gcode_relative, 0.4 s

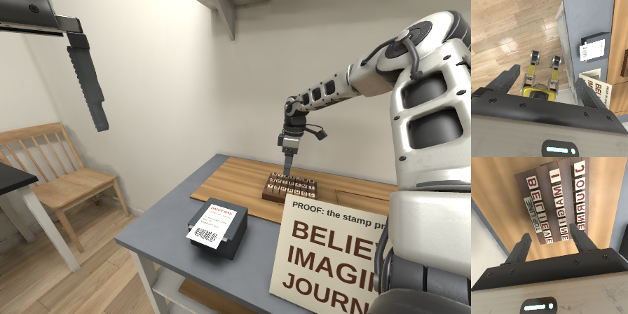R 413 -538 105, 0 0 -100, -49 87 0, 76. L 341 5 356, 0 0 -100, 0 -100 0, 110. Base. Camera 112 -57 396, 71 -56 -43, -62 -78 0

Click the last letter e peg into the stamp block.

T1 G91 G1 X-18.2 Y30.7 Z64.5 A0.3 B0.1 C0.0 S90.3
